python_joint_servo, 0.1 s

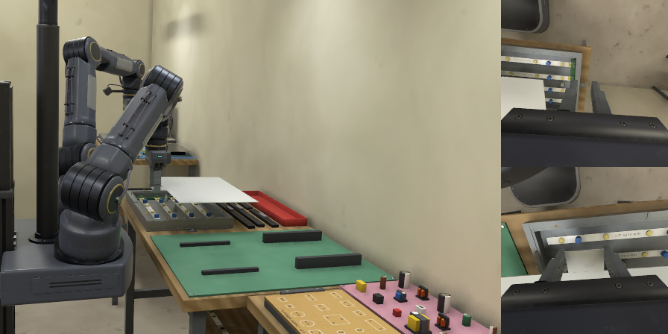R joints -52 62 22 70 -29 72 81, 296 258 102, 0 0 -100, 1 100 0, 59. L joints 46 4 -6 77 -12 83 -52, 270 580 240, 0 0 -100, 0 100 0, 21. Torso joints 444. Base. Camera -70 -1522 465, 35 92 -15, 94 -35 6
right.servo_j([-0.907, 1.075, 0.384, 1.227, -0.505, 1.263, 1.414])
right.gripper.move(0.059)
left.servo_j([0.807, 0.073, -0.097, 1.338, -0.208, 1.452, -0.910])
left.gripper.move(0.021)
torso.move(0.444)
base.move(0.000, 0.000, 0.000)

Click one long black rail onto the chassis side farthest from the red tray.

right.servo_j([-1.014, 1.181, 0.378, 1.068, -0.495, 1.305, 1.454])
right.gripper.move(0.050)
